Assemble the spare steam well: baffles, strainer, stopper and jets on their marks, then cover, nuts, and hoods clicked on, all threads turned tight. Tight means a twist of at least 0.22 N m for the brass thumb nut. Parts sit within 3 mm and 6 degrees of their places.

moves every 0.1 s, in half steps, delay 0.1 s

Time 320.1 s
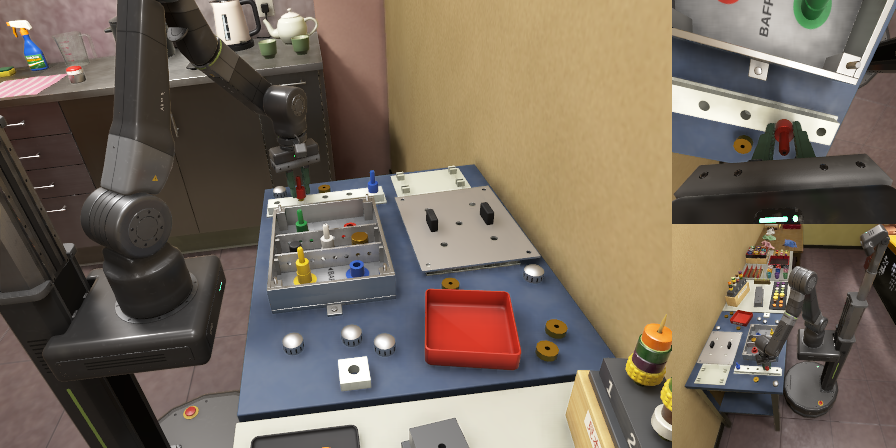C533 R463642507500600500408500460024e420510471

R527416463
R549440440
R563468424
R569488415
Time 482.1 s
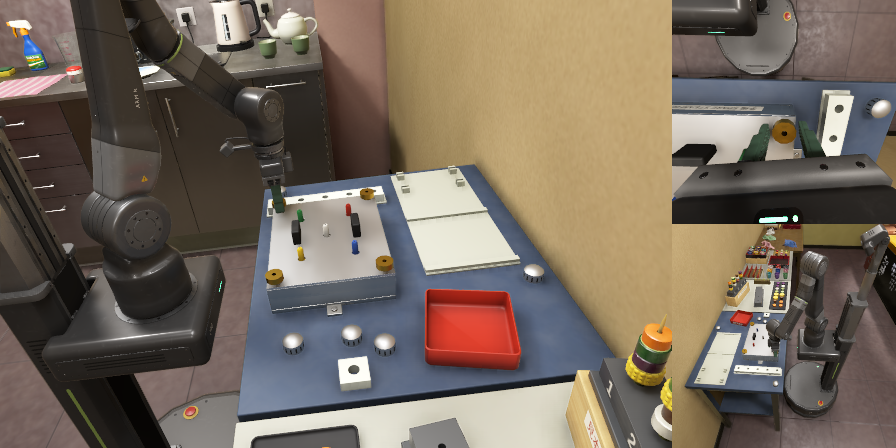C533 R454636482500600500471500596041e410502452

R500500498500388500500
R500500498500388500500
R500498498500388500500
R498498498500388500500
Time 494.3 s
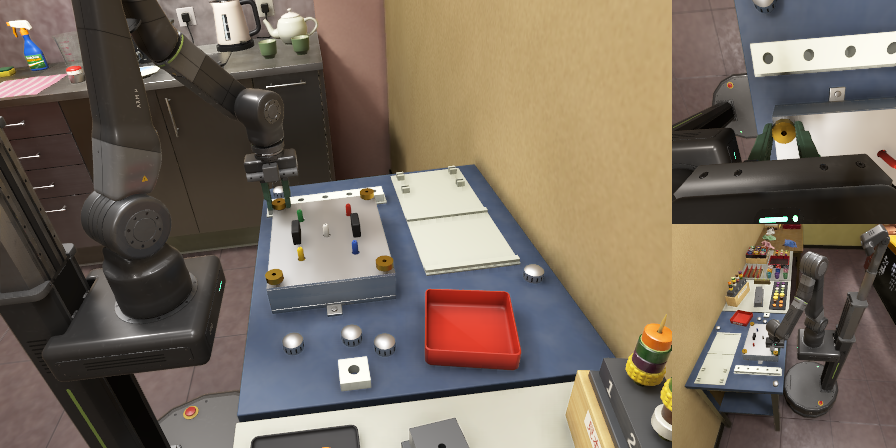C533 R454637482500600500600500499030e410502452

R500498498500568500500
R500498498500528500500
hold
hold
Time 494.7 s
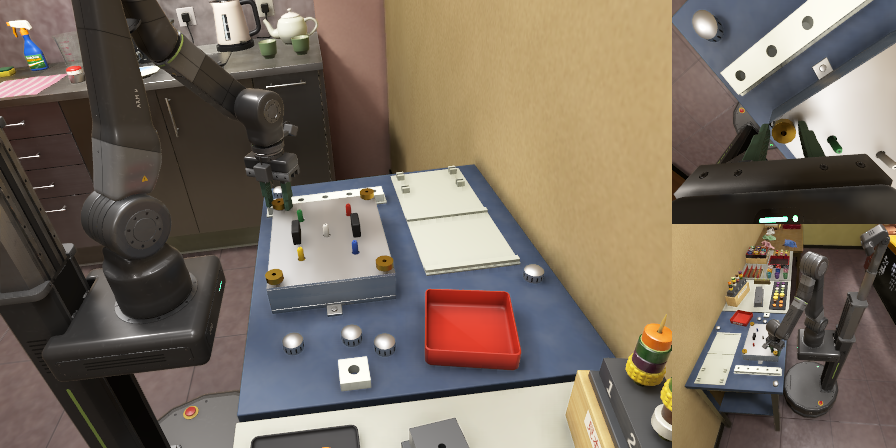C533 R454637482500600500591500458040e410502452

hold
R498500500
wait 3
R500498498500454500500
R500498498500408500500
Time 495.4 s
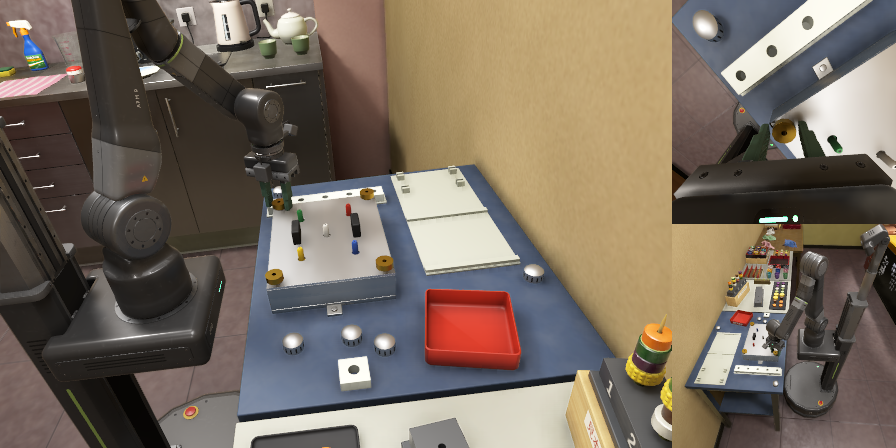C533 R454637482500600500591500458040e410502452

R500500498500390500500
R500500500500388500500
R500500500500386500500
R498500498500388500500
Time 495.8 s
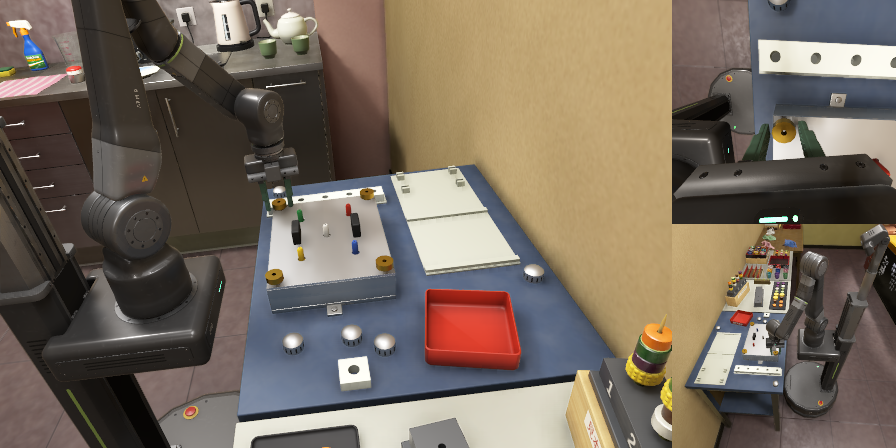C533 R454637482500600500595500531040e410502452

R498500498500388500500
R500498498500388500500
R500498498500388500500
R500500498500388500500
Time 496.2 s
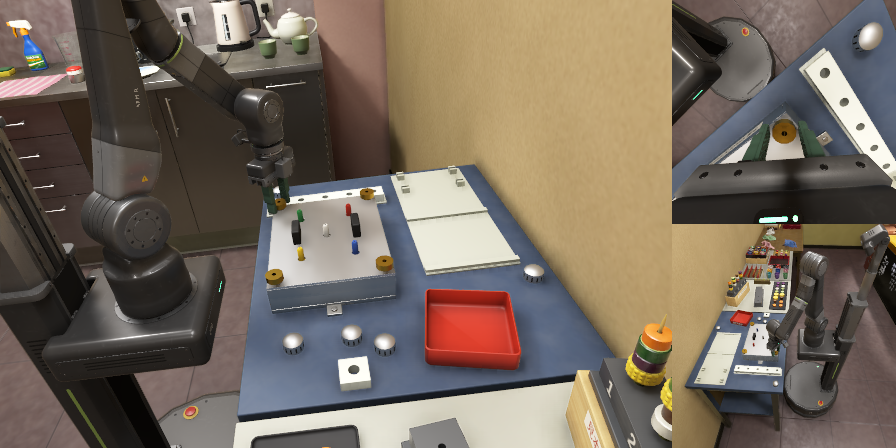C533 R454637482500600500541500591040e410502452

R500500500500388500500
R500500500500388500500
R498500498500388500500
R498500498498388500500
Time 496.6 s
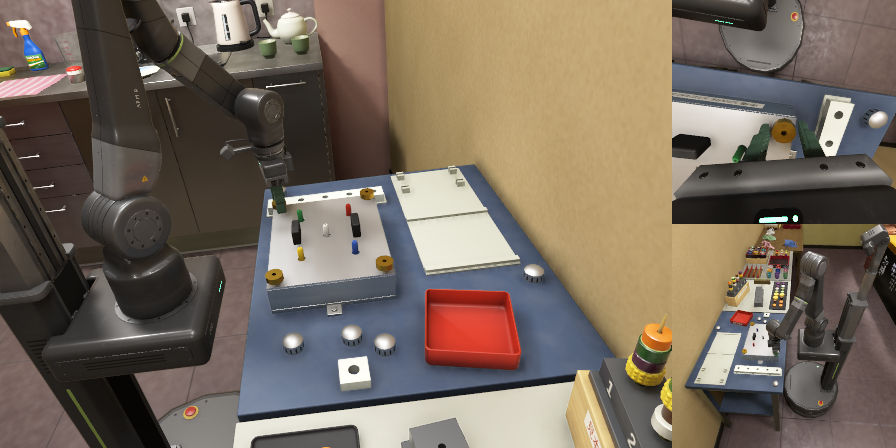C533 R454637482500600500460500592040e410502452

R500500498500388500500
R500500500500388500500
R500498498500388500500
R500498498500388500500
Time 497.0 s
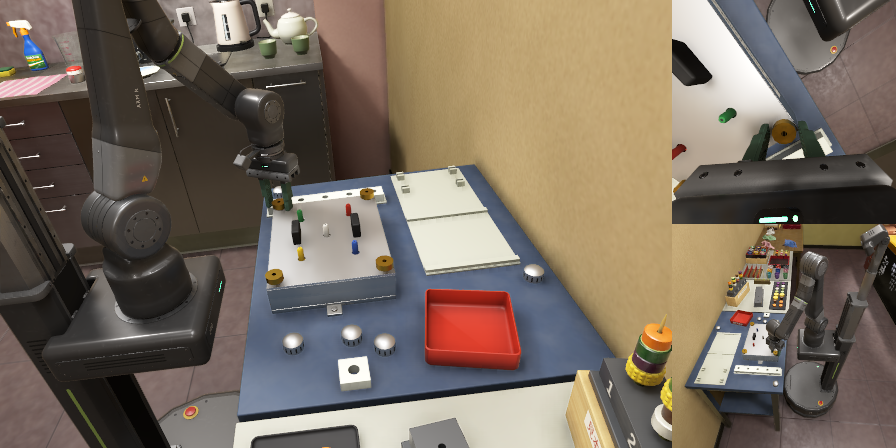C533 R454637482500600500405500532040e410502452

R500500500500388500500
R500500500500388500500
R500500498500388500500
R500500498500388500500
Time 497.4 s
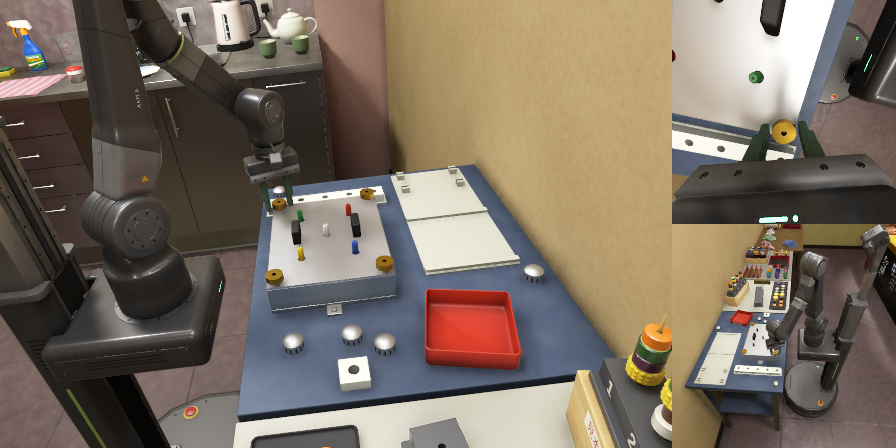C533 R454637482500600500413500451040e410502452

R498500498500388500500
R498498500502388500500
R500498500502388500500
R500500498500388500500
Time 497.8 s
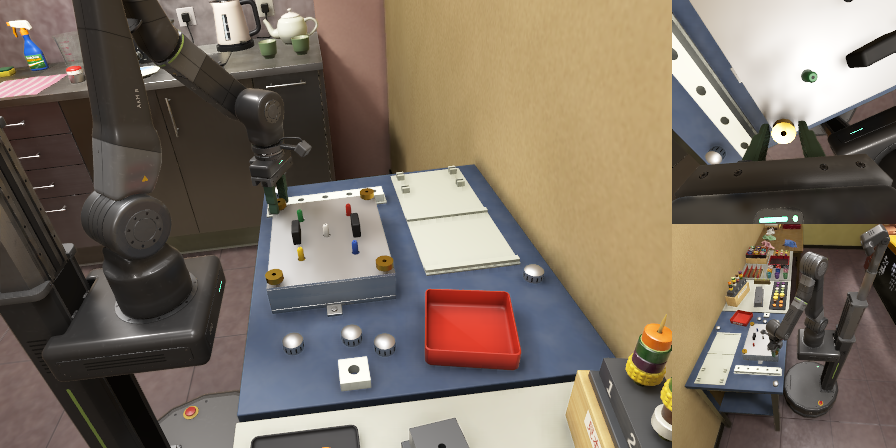C533 R454637482500600500478500403040e410502452

R500500498500388500500
R500500498500396500460
R500500498500432500500
R498500500500470500500
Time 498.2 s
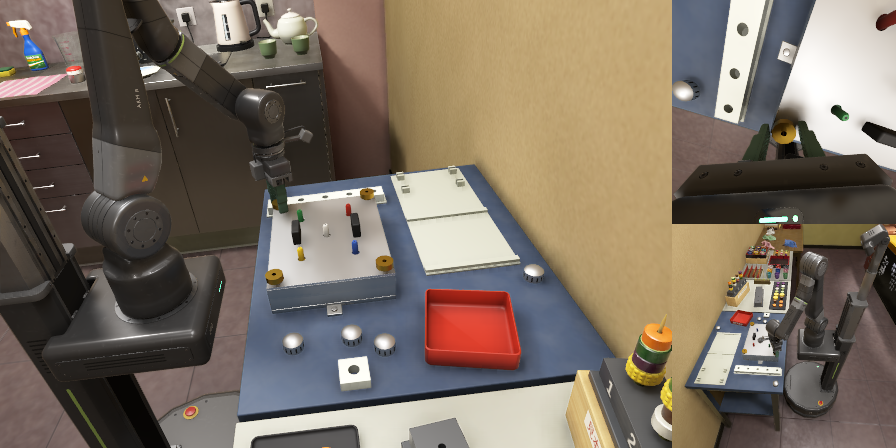C533 R454637482500600500548500412040e410502452

hold
hold
hold
hold
R500498498502544500500
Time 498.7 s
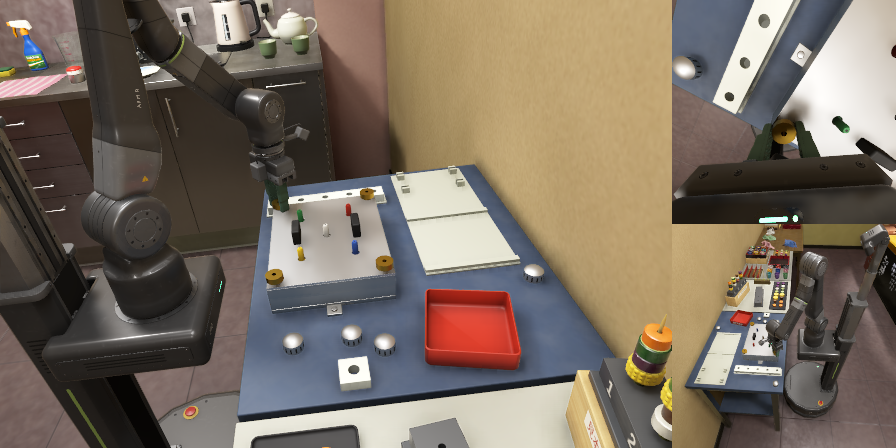C533 R454637482500600500566500425032e410503453

R500498498500588500500
R500498498500604500500
R500498498500606498500
R500498498500606498500
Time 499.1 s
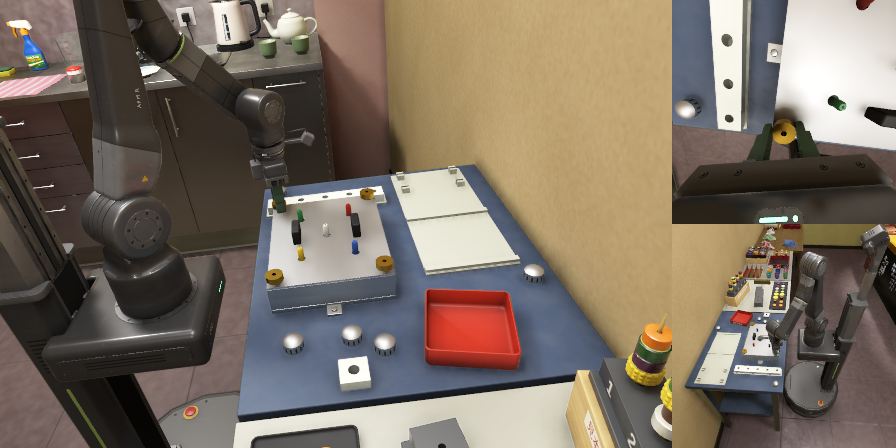C533 R454637482500600500521500402032e411503452

R500498498500606498500
R500498498500606500500
R500498498500606500500
R500498498500606500500
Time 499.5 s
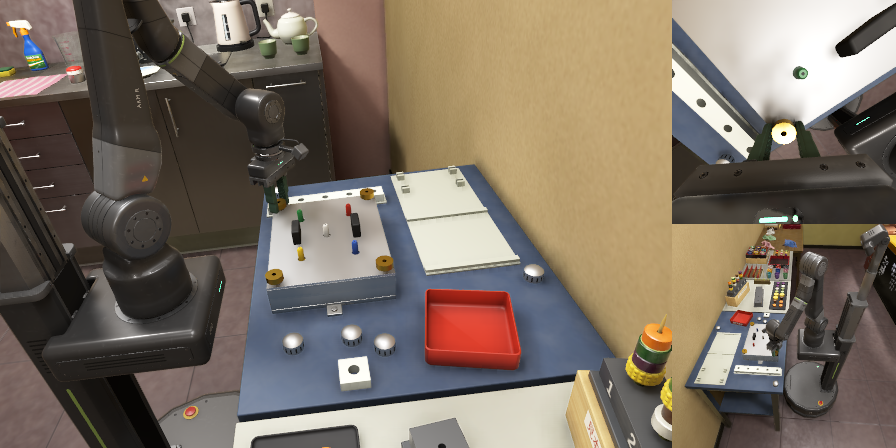C533 R454637482500600500454500411032e411502452

R500498498500606500500
R500498498500606500500
R500498498498606500500
R500498498498606500500
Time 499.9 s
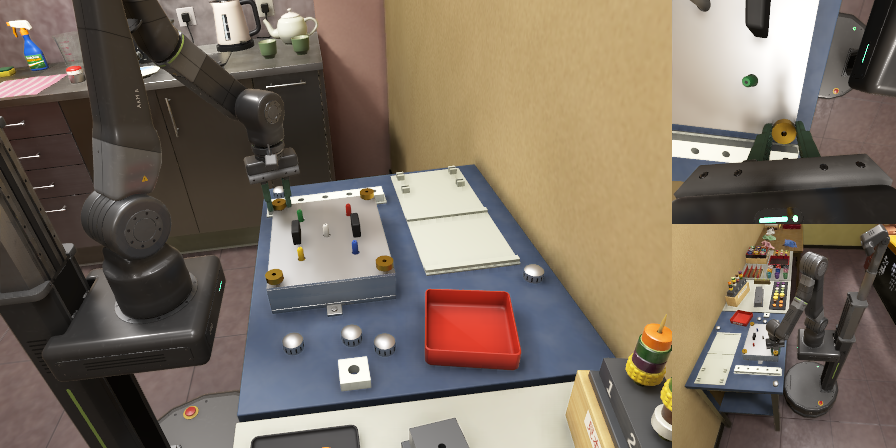C533 R454637482500600500402500480032e410502452

R500498498500606500500
R500498498500606500500
R500498498500606500500
R500498498500606500500
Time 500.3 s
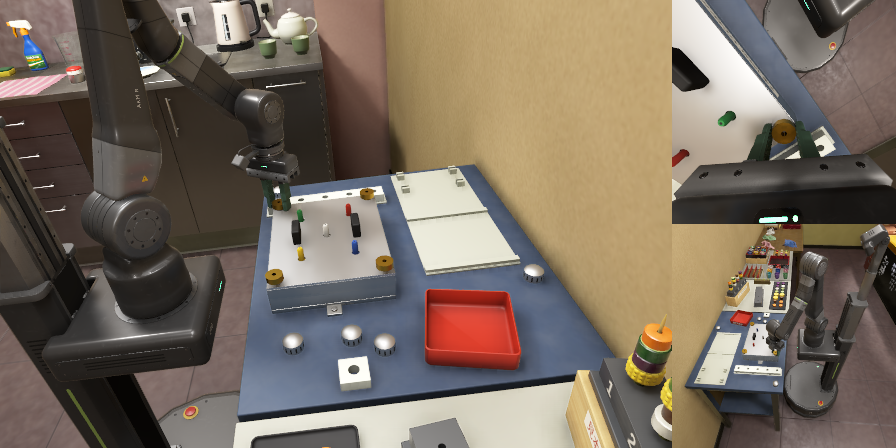C533 R454637482500600500417500555032e410502452

R500498498500606500500
R500498498500606500500
R500498498500606500500
R500498498500606500500
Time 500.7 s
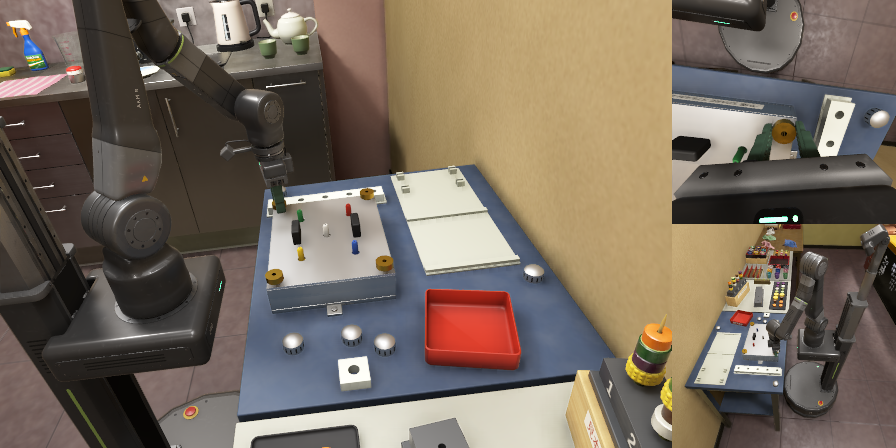C533 R454637482500600500480500598032e410502452

R500498498500606500500
R500498498500606500500
R500498498500608500500
R500498498500608500500
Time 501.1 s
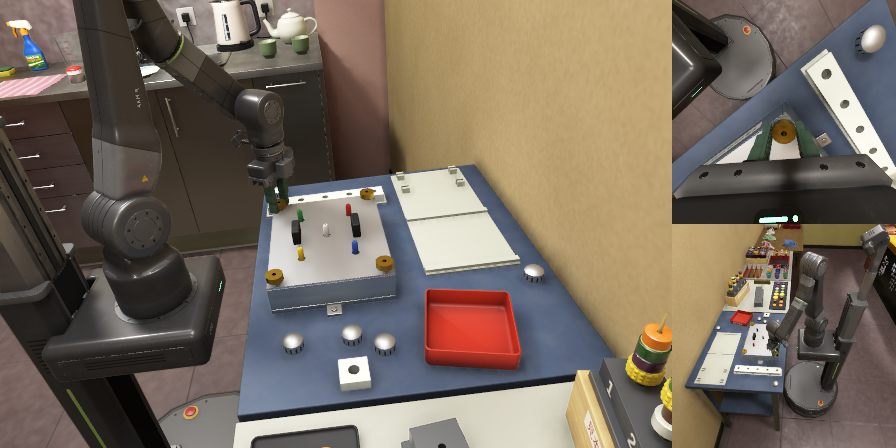C533 R454637482500600500556500583032e410503453

R500498498500606500500
R500498498500606500500
R500496498500598500500
R500496498500564500500
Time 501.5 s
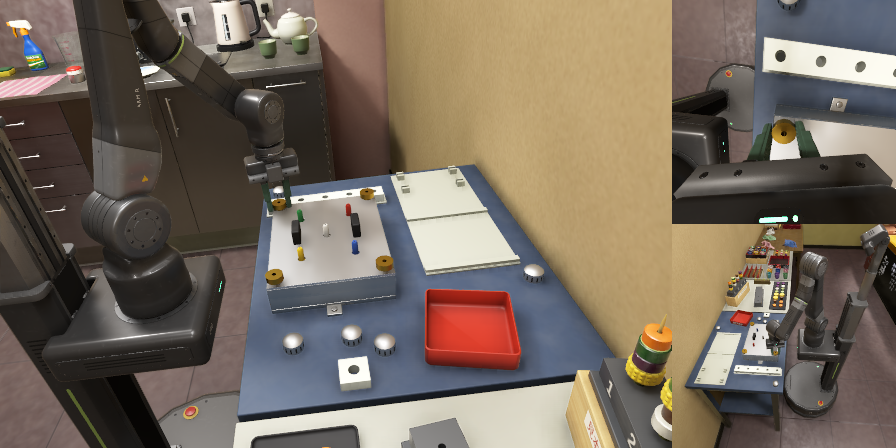C533 R454637482500600500598500519032e411503453

hold
R500498500502508500500
hold
hold
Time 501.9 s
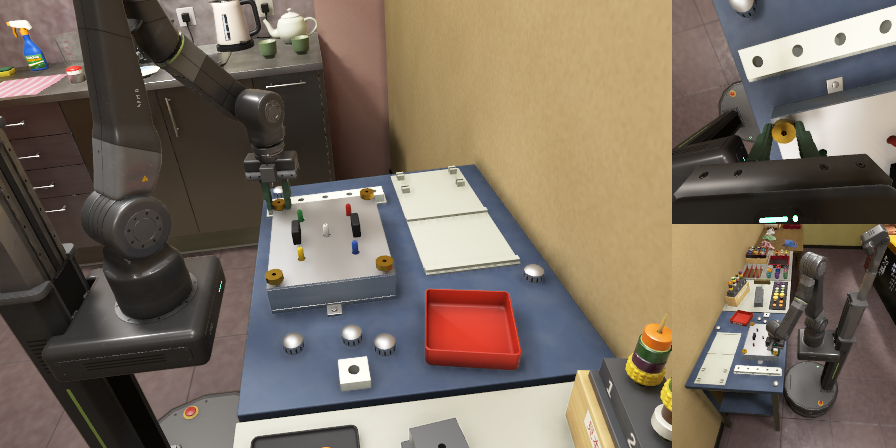C533 R454637482500600500600500492032e411503453

R500498500500504500510
hold
hold
hold
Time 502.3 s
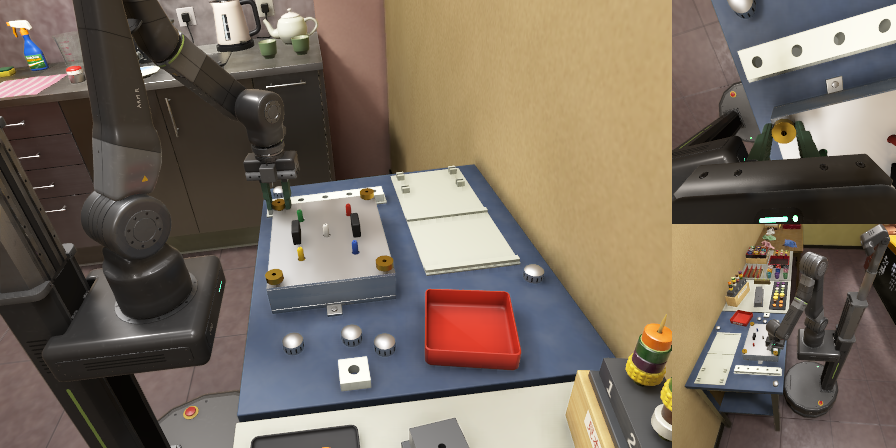C533 R454637482500600500600500492032e411503453

hold
R498498498
R498498498500492500500
R498500498500454500500
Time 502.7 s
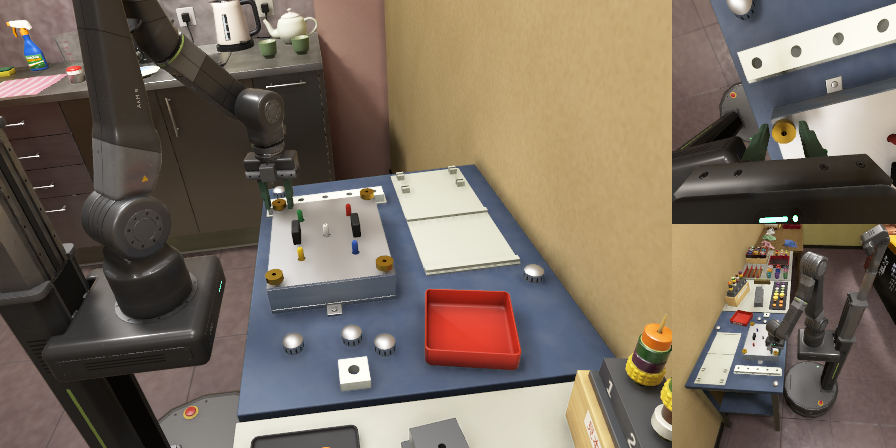C533 R454637482500600500600500491042e410502452

R500500498500412500500
R500500498500392500500
R500496498500396500500
R498480500500434500500
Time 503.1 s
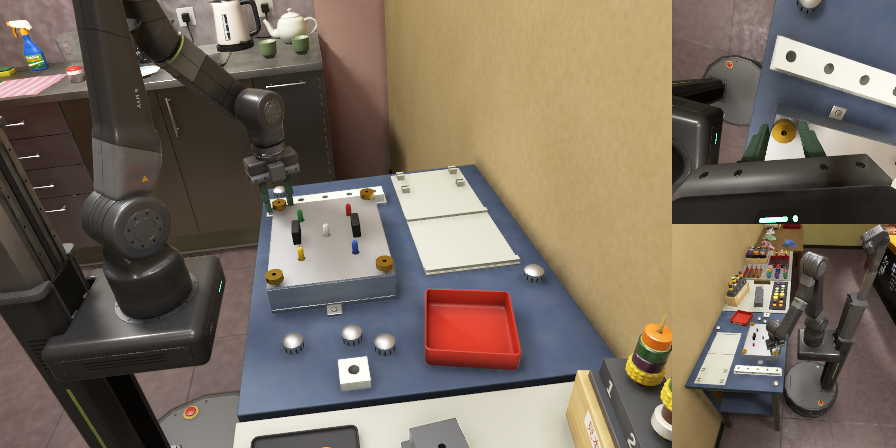C533 R454637482500600500585500552042e410502452

R499460506500474500510
R494446529500488500500
R490442559500486500500
R486460585500482500500
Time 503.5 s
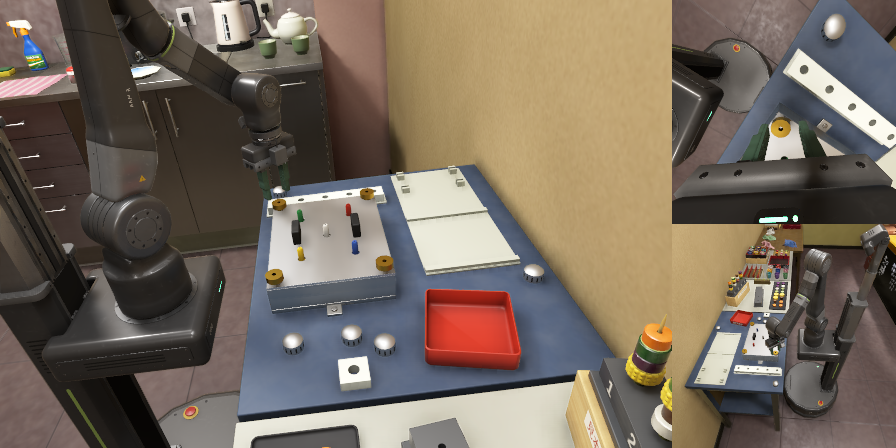C533 R453628487500600500571500571042e406501448

R484484601500478500500
R483498609500474502500
R483502609502474502500
R483514603502476500500
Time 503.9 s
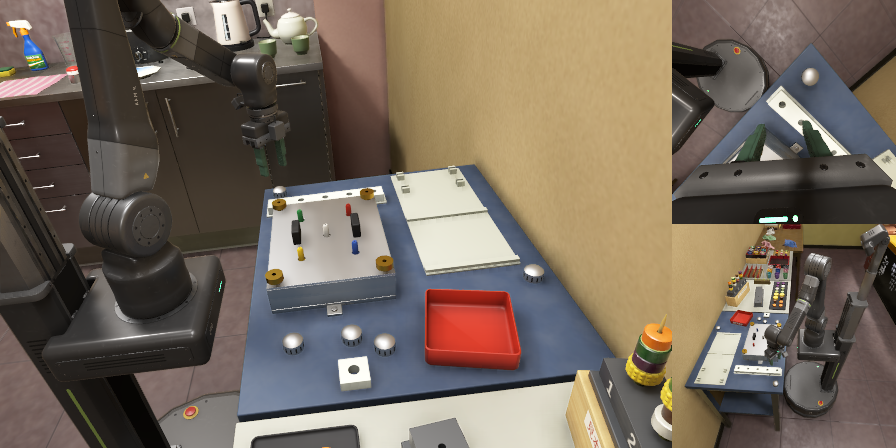C533 R449624509500600499557501582052e406502455

R485530595502478500500
R489560565500484500500
R495582534502492500500
R499576510
